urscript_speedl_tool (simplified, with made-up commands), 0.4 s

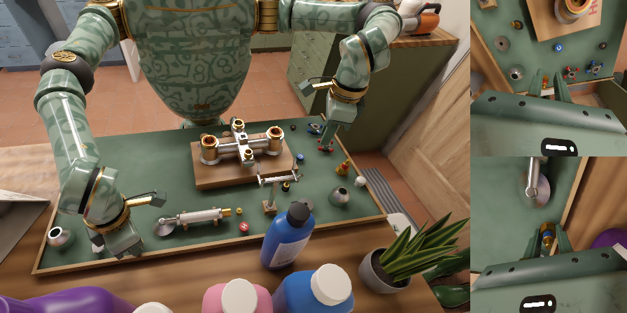R -204 514 189, 1 100 0, 59 -1 -81, 29. L 236 408 420, 0 100 1, 26 0 97, 22. Base. Camera 1440, 2 76 65, 100 -3 0

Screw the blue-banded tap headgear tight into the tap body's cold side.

right: speedl(in_tool([0.001, -0.001, -0.008, 0.00, 0.00, 0.00]), a=5)
right: rq_move(255)
left: speedl(in_tool([0.000, 0.000, 0.000, 0.00, 0.00, 0.00]), a=5)
left: rq_move(205)
set_base([0.000, 0.000, 0.000])
